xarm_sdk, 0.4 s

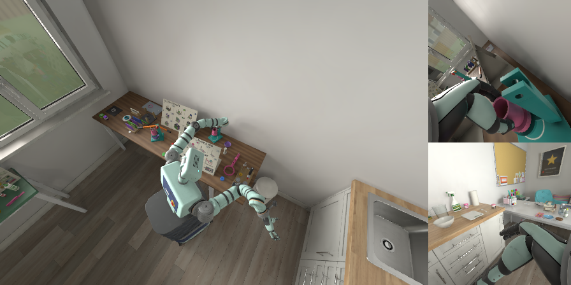R 396 -545 382, 55 -51 -66, -69 -72 -2, 81, tips 13 -10 103, 18 89 104, 3 90 105. L 624 401 141, 0 0 -100, 53 -85 1, 38, tips 11 -13 104, 18 -64 105, 3 -64 105. Base. Camera 24 -433 1370, 34 47 -82, 83 -56 2
right.set_servo_cartesian([396.0, -544.6, 381.6, -178.6, -48.8, -45.0])
right.set_gripper_position(850)
right.move_thumb(12.7, -10.4, 103.3)
right.move_index(17.8, 89.0, 104.3)
right.move_middle(3.4, 89.6, 105.3)
left.set_servo_cartesian([623.7, 401.4, 141.5, 179.7, 0.0, 31.8])
left.set_gripper_position(404)
left.move_thumb(11.2, -12.7, 104.4)
left.move_index(18.1, -63.6, 105.2)
left.move_middle(3.4, -63.7, 104.9)
base.move(0.0, 0.0, 0.0)

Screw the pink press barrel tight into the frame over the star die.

right.set_servo_cartesian([395.0, -544.4, 382.1, -178.6, -48.9, -45.0])
right.move_thumb(12.6, -10.3, 103.3)
left.set_servo_cartesian([623.0, 402.3, 142.0, 180.1, 0.1, 6.5])
left.set_gripper_position(238)
left.move_thumb(14.0, -27.7, 101.9)
left.move_index(17.0, -52.6, 103.2)
left.move_middle(3.4, -58.7, 103.9)
